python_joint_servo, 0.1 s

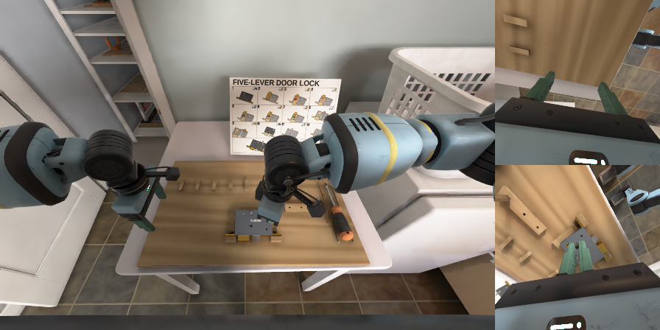R joints 123 25 -104 115 -92 77 -156, 412 -64 847, 0 0 -100, -91 41 1, 8. L joints 121 56 -102 123 85 -81 -23, 426 245 849, 0 0 -100, -100 0 0, 83. Torso joints 379. Base. Head 0 48. Camera 203 0 1279, 67 0 -74, 0 -100 0
right.servo_j([2.138, 0.432, -1.807, 2.007, -1.606, 1.352, -2.718])
right.gripper.move(0.008)
left.servo_j([2.109, 0.974, -1.779, 2.139, 1.484, -1.410, -0.398])
left.gripper.move(0.083)
torso.move(0.379)
base.move(0.000, 0.000, 0.000)
head.move(-0.001, 0.838)

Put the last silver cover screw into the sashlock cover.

right.servo_j([2.115, 0.406, -1.821, 2.005, -1.636, 1.340, -2.771])
right.gripper.move(0.000)
head.move(0.000, 0.838)
